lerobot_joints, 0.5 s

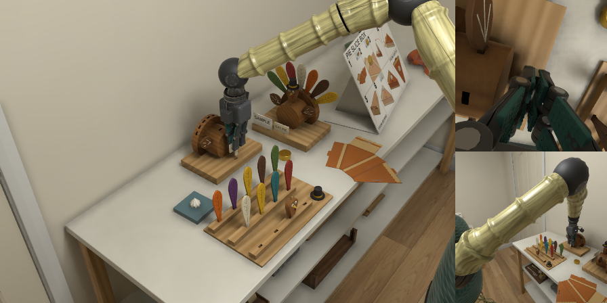R joints 133 31 24 88 -45 -60 123, 828 -339 88, -1 1 -100, -98 19 1, 4. Torso joints 465. Base. Camera 201 707 966, 43 -68 -60, -86 -51 -4
{"j1.pos": 133.3, "j2.pos": 31.2, "j3.pos": 23.9, "j4.pos": 87.9, "j5.pos": -45.1, "j6.pos": -60.1, "j7.pos": 122.7, "grip.pos": 4, "t1.pos": 464.9, "forward.pos": 0.0, "left.pos": 0.0, "turn_left.pos": 0.0}

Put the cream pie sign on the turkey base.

{"j1.pos": 132.8, "j2.pos": 31.1, "j3.pos": 23.7, "j4.pos": 88.2, "j5.pos": -45.3, "j6.pos": -59.3, "j7.pos": 122.7, "grip.pos": 0, "t1.pos": 465.2, "forward.pos": 0.0, "left.pos": 0.0, "turn_left.pos": 0.0}
